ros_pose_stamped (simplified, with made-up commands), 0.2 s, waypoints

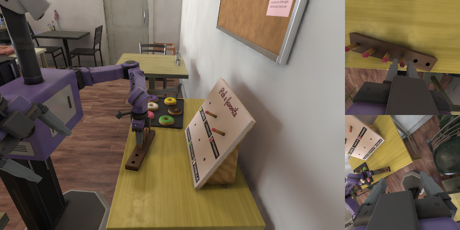R 339 -394 372, 36 32 -88, -20 -89 -40, 94. L 436 50 80, 0 0 -100, -3 -100 0, 26. Camera 594 -702 658, -2 87 -50, 100 5 5
right_pose: {position: {x: 0.3394, y: -0.3942, z: 0.3718}, orientation: {x: -0.959, y: 0.136, z: -0.162, w: 0.187}}
right_gripper: {position: 0.0940}
left_pose: {position: {x: 0.4361, y: 0.0496, z: 0.0803}, orientation: {x: -1.000, y: 0.014, z: 0.001, w: 0.001}}
left_gripper: {position: 0.0265}

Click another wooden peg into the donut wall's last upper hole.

right_pose: {position: {x: 0.3394, y: -0.3941, z: 0.3717}, orientation: {x: -0.959, y: 0.136, z: -0.162, w: 0.187}}
left_pose: {position: {x: 0.4358, y: 0.0504, z: 0.0612}, orientation: {x: -1.000, y: 0.013, z: -0.004, w: 0.002}}
left_gripper: {position: 0.0005}
